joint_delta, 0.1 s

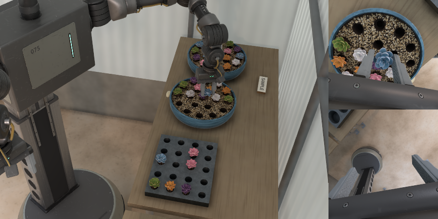R joints -29 142 36 98 -78 42 132, 481 -410 485, 0 0 -100, 0 -100 0, 110. L joints 98 66 -117 99 -70 1 83, 451 501 157, 0 0 -100, -64 -77 1, 35. Torso joints 822. Base. Camera 1128 -640 1289, -45 57 -69, 77 64 2

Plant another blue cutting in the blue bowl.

L498511498479504502451499 B500500500
